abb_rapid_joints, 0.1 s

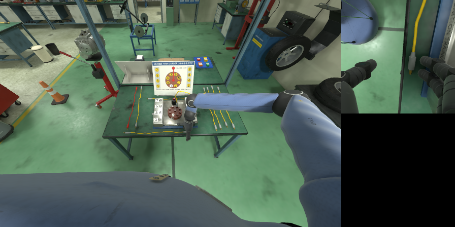R joints 74 14 -109 100 -73 -17 155, 586 51 851, -4 -3 -100, 93 36 -5, 89, tips 0 -57 176, 15 55 178, -15 55 178. Torso joints 910. Base. Head 20 53. Camera 128 22 1717, 56 21 -80, 35 -94 0
MoveAbsJ [74.3,14.2,-108.7,100.3,-72.5,-17.2,154.8], vmax, fine, tool0;
g_MoveTo 89.4;
Set_thumb [0.0,-56.7,176.2];
Set_index [15.2,55.2,178.1];
Set_middle [-15.2,55.2,178.2];
Set_torso [909.6];
Set_base [0.0,0.0,0.0];
Set_head [20.3,53.0];

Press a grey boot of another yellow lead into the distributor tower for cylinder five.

MoveAbsJ [74.4,14.5,-108.4,100.3,-72.5,-16.7,154.4], vmax, fine, tool0;
g_MoveTo 89.5;
Set_thumb [0.0,-56.8,176.6];
Set_index [15.2,55.1,178.2];
Set_middle [-15.2,55.2,178.3];
